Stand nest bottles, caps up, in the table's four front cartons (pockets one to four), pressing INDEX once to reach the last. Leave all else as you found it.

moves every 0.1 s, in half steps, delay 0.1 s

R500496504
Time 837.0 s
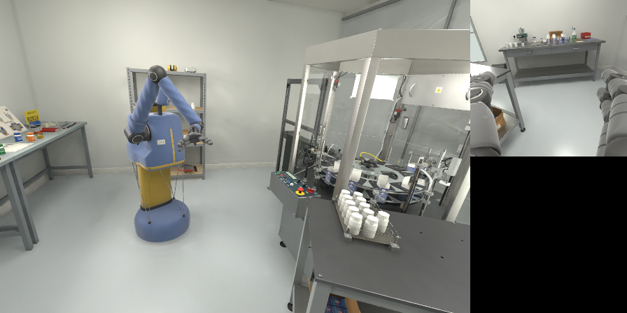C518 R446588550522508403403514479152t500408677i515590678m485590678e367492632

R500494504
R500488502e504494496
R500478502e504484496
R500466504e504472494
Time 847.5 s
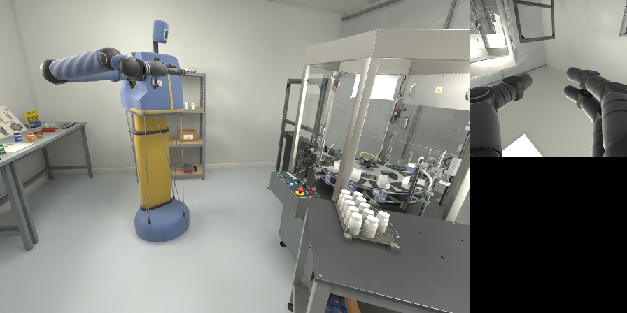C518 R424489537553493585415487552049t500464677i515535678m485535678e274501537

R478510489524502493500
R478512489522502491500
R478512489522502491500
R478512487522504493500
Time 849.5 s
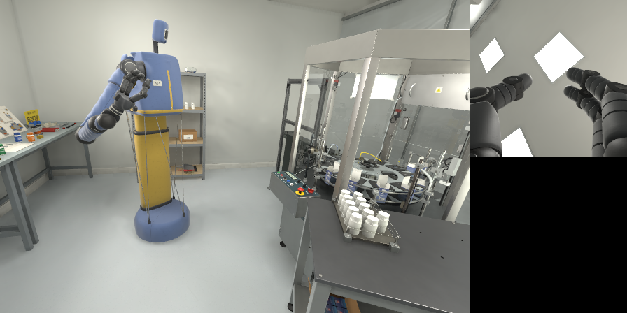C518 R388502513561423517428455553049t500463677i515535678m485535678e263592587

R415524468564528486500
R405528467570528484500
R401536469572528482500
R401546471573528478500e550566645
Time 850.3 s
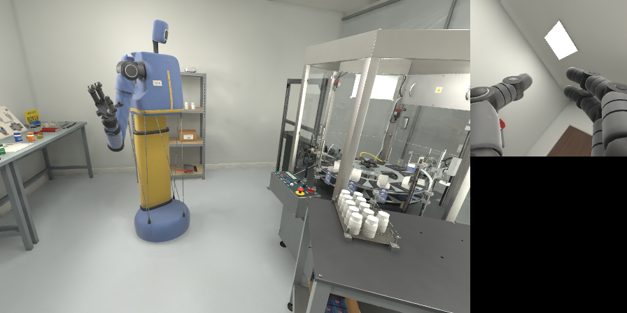C518 R345524496529444422427435520050t500463677i515535678m485535678e278625650

R418576482555522475500
R420576484553520473500
R420574486551520473500
R418576484551518473500
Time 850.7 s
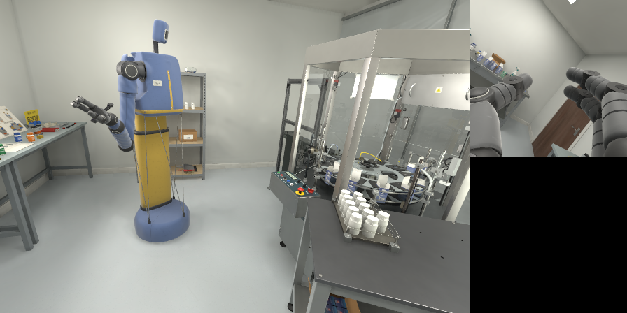C518 R329540492511470405419442509050t500463677i515535678m485535678e288627659

R420576486551518473500
R418576488549518473500
R420576492549516473500
R420578496549516471500
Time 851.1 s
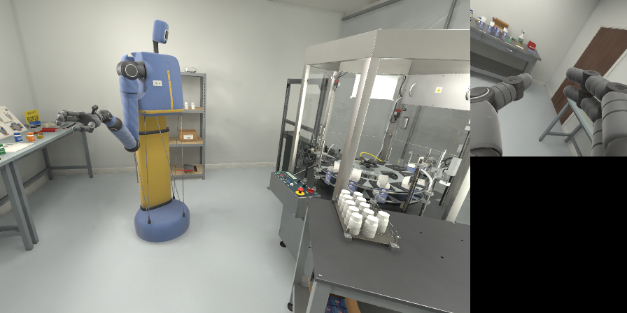C518 R308560488496508400409459501050t500463677i515535678m485535678e299628660

R416576500547518471500
R414574504547518469500e521492451
R410570508545518469500
R410566514543516469500
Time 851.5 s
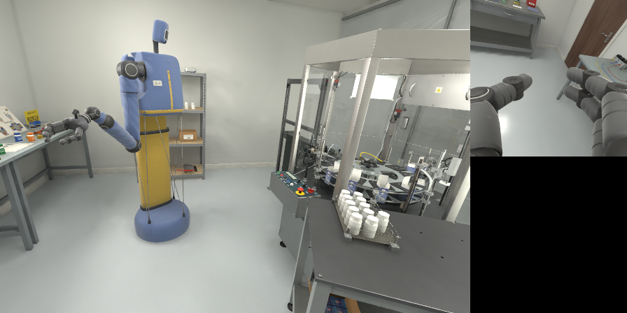C518 R289578489490541410402481502050t500463677i515535678m485535678e304626653

R421558520539514471500
R437548522533512475500
R457534519522510483500
R474520515514506490500
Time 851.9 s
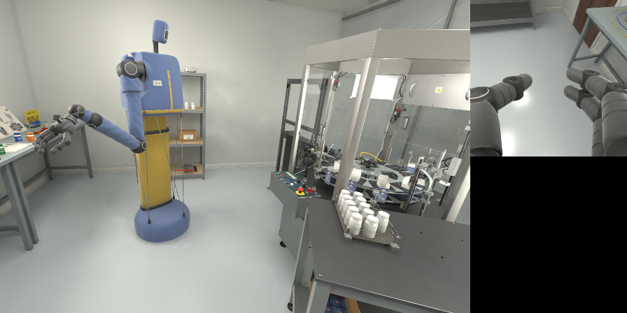C518 R276590493493562422400499508050t500463677i515535678m485535678e319623644

R486506510
hold
hold
hold
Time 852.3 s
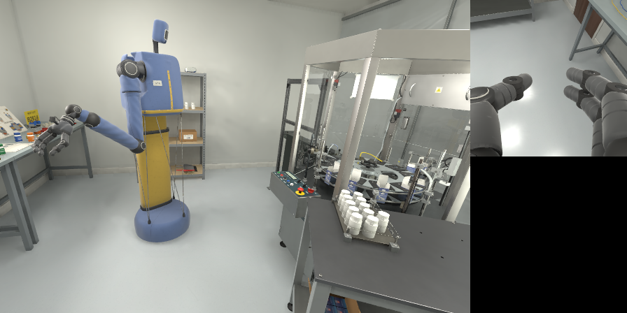C518 R274592494493564424400499509050t500463677i515535678m485535678e315624644

R500496502
hold
B502499502
B506498507
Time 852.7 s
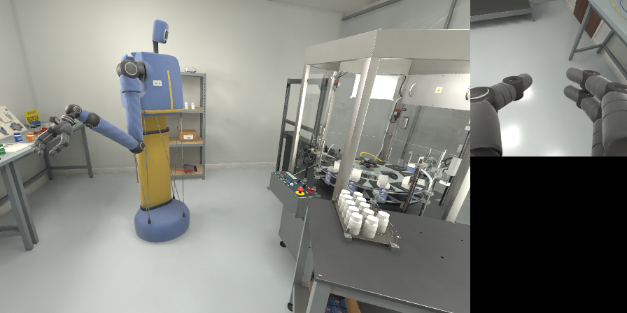C518 R274592494493564424400499509050t500463677i515535678m485535678e315624644

B512496512
B517494518
B523492523
B528491529
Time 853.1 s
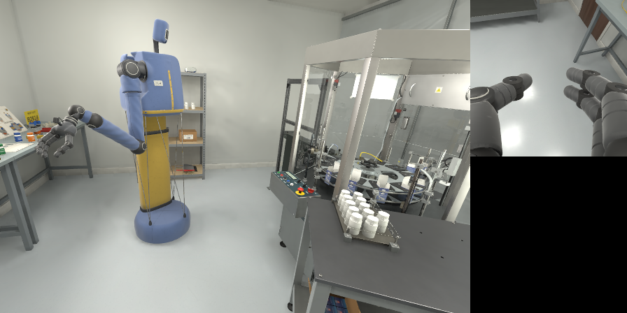C518 R290591485497564424400499504050t500463677i515535678m485535678e323624636

B533490534
B537488539
B542487543
B546486547
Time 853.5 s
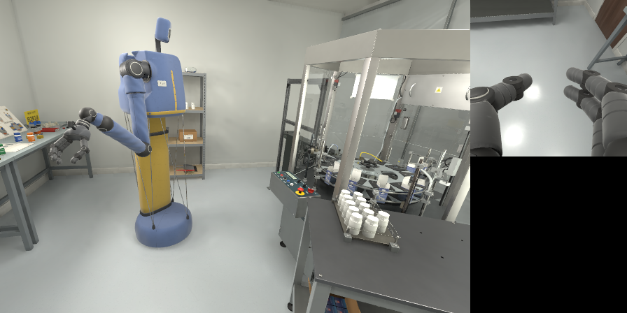C518 R320591470504564424400499494050t500463677i515535678m485535678e335624626

B550485551
B553484554
B556483558
B558482560
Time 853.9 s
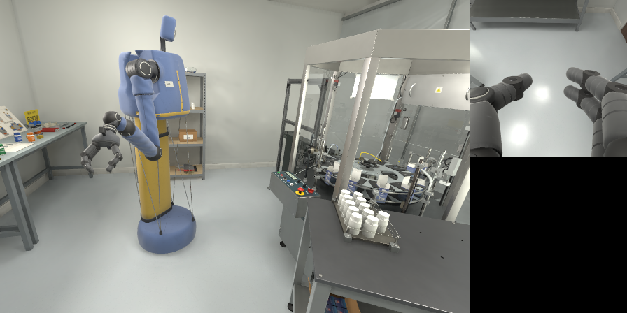C518 R378592450517564426403499477050t500463677i515535678m485535678e368624606

B561482562
B561482563
B562482564
B563482564
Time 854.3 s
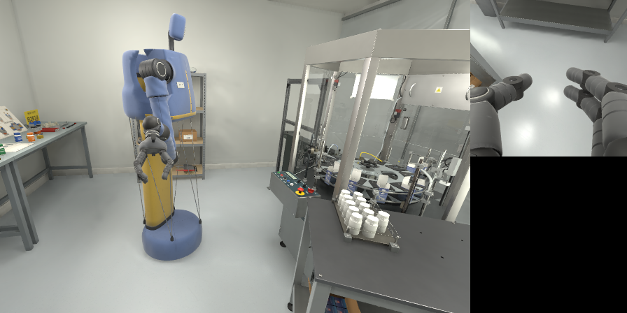C518 R434592441529564429408499461050t500463677i515535678m485535678e394624595

B563482564
B562482563
B561482562
B558482560
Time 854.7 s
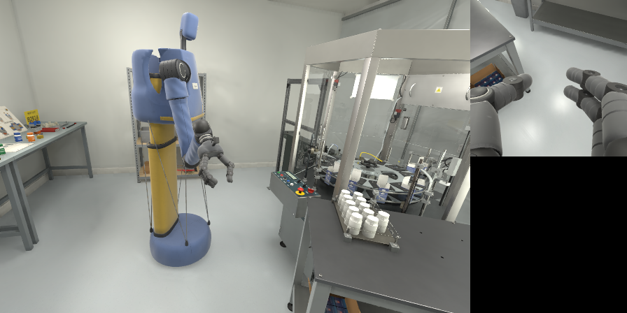C518 R508592444543565437418499443050t500463677i515535678m485535678e441624585

B556483558
B553484555
B550485551
B547486548
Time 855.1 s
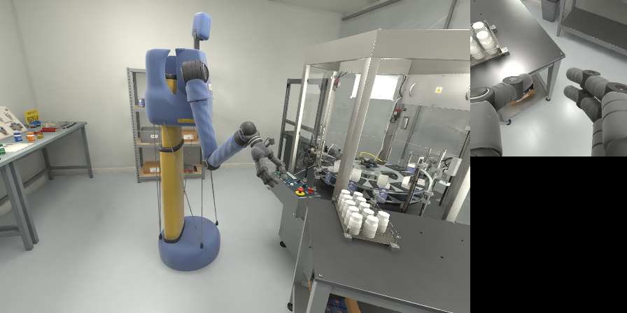C518 R563592456553565445428499430050t500463677i515535678m485535678e475624584

B544487545
B539488540
B534489535
B528490529
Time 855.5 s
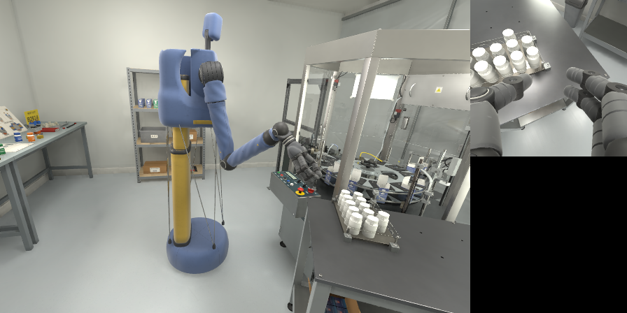C518 R603592471559565451437499422050t500463677i515535678m485535678e500624588

R494494502502500499500 B524492525
B519494519
B513496513
B507498508
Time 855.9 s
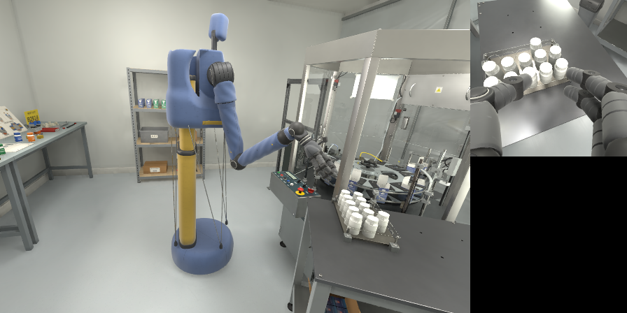C518 R622592480562565455442500419050t500463677i515535678m485535678e513624591

hold
hold
hold
hold
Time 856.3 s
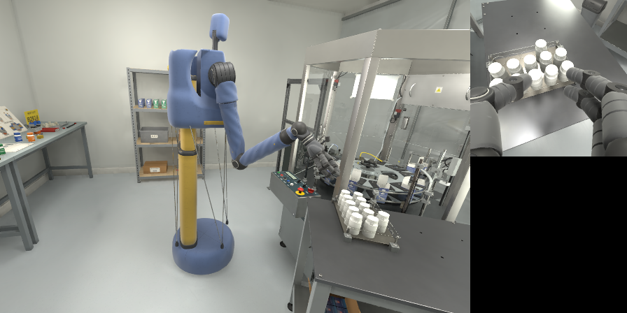C518 R623591481562565456442500418050t500463677i515535678m485535678e514624592

hold
hold
hold
hold
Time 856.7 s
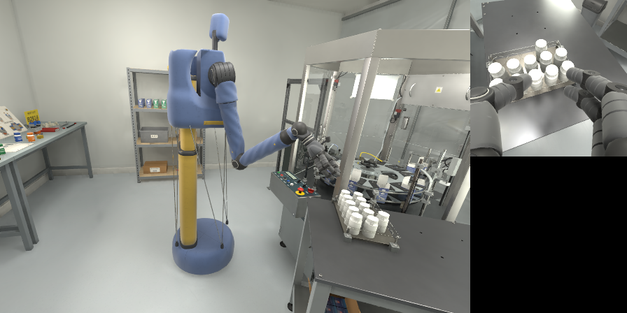C518 R623592481562565456442500418050t500463677i515535678m485535678e514624592

E496502
E479509
E452521
E420535
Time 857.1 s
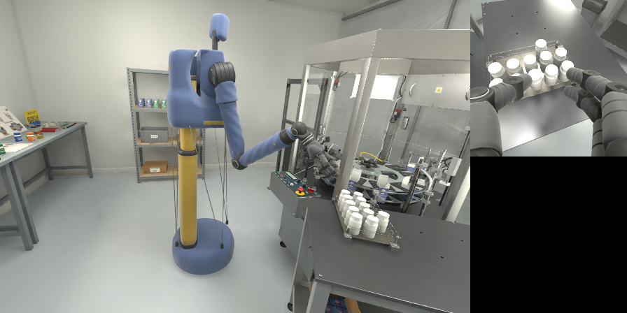C518 R623591481562565456442500418050t500463677i515535678m485535678e514624592

E389549
E365560
E349567
E343570
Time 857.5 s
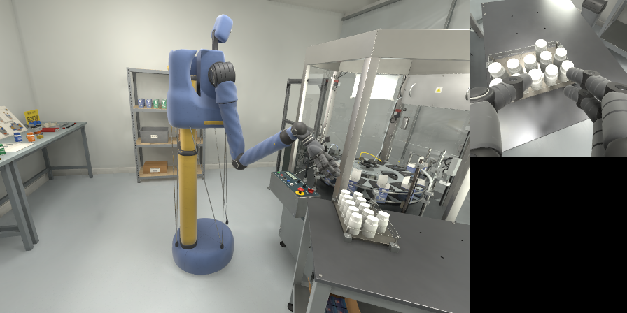C518 R623592481562565456442500418050t500463677i515535678m485535678e514624592

E347568
E361562
E384551
E414538
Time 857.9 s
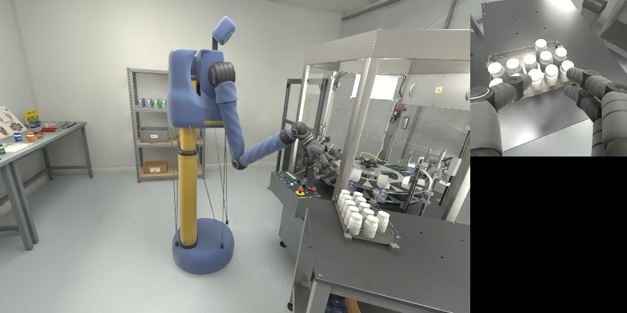C518 R623592481562565456442500418050t500463677i515535678m485535678e514624592

E449523
hold
hold
hold
